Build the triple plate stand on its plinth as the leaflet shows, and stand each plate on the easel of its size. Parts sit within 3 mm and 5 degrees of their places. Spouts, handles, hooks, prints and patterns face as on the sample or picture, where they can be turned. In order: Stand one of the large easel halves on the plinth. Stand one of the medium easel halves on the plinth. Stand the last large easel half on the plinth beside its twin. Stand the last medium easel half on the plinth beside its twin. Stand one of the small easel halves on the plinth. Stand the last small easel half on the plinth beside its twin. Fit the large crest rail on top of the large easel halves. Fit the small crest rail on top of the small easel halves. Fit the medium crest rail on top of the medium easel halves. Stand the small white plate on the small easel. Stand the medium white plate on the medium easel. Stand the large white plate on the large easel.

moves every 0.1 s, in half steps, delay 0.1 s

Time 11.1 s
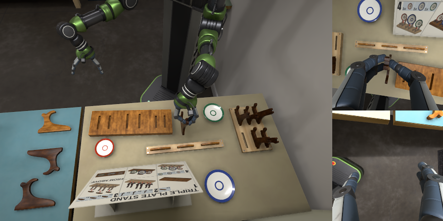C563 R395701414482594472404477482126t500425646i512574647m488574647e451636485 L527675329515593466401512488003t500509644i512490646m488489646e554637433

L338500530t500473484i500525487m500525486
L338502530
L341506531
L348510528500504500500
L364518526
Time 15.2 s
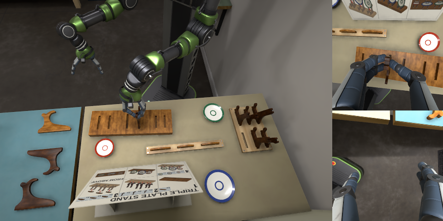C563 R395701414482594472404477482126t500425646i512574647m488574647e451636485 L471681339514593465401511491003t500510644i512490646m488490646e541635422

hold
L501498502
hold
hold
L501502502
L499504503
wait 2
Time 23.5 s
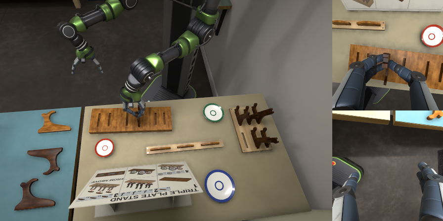C563 R395701414482594472404477482126t500425646i512574647m488574647e451636485 L470690344513593466401510491002t500507642i512488646m488488646e542635424

L506516500
L507514497
hold
hold
hold
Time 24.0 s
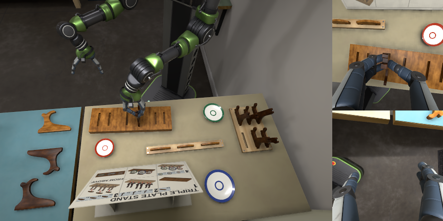C563 R395701414482594472404477482126t500425646i512574647m488574647e451636485 L469690344513593466401511491002t500507642i512487646m488487646e542635424

L504508500t500481490i500520491m500520491
L501500502t500493497i500507498m500507498
L500500500t500501500i500499500m500499500
L500500500t500502500i500498500m500498500
Lt500503500i500497500m500498500
Lt500503500i500497500m500497500
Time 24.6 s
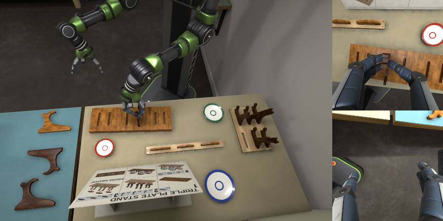C563 R395701414482594472404477482126t500425646i512574647m488574647e451636485 L469690344513593467401511491007t500509642i512485647m488485647e542635424

Lt500503500
Lt500503501i500498500
Lt500505502
L503496501t500506503m500499500
L503482501t500506502
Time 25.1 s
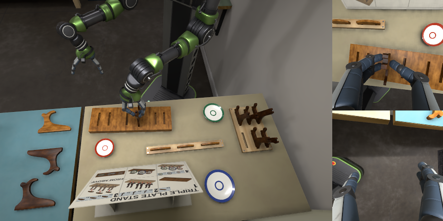C563 R395701414482594472404477482126t500425646i512574647m488574647e451636485 L469690344513593467401511491014t500513643i512482647m488482647e542635424

L503462501
L511432500i500499500
L525408497
L557396491
L591402487t500501501
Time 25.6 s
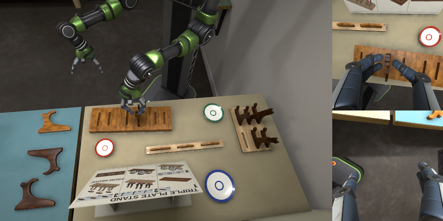C563 R395701414482594472404477482126t500425646i512574647m488574647e451636485 L470681344513593467401511491021t500519645i512481647m488481647e542635424

L623424481500498500500
L645450477
L655476475
L659496474500498500500
L659508474
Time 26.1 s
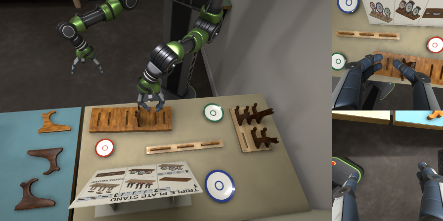C563 R395701414482594472404477482126t500425646i512574647m488574647e451636485 L493667340513594467401510490022t500520646i512481647m488481647e550637429

L659512474
L659512474497498499500
L660508476499496498500
L659504474
L659500474
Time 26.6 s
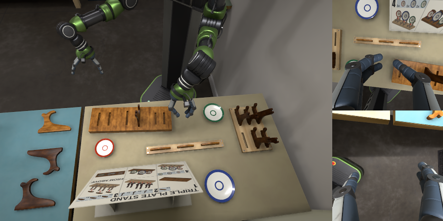C563 R395701414482594472404477482126t500425646i512574647m488574647e451636485 L525669334512593467401509489022t500520646i512481647m488481647e555637436

L659496474500498500500
L659492474
L659486474499498498500
L658480472499498498500
L658476472
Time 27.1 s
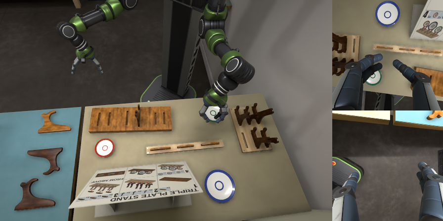C563 R395701414482594472404477482126t500425646i512574647m488574647e451636485 L556668329512594467401509488022t500520646i512481647m488481647e556637432

L656472473499496498500
L656470473
L656472473
L656482473501498497500
L656498473501498497500
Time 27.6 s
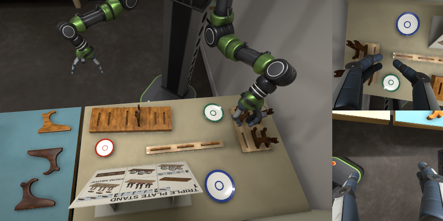C563 R395701414482594472404477482126t500425646i512574647m488574647e451636485 L588663323513593467401509486022t500520646i512481647m488481647e563635419

L649528475
L637558478499498498500
L611592481499498498500
L583618488
L551628493
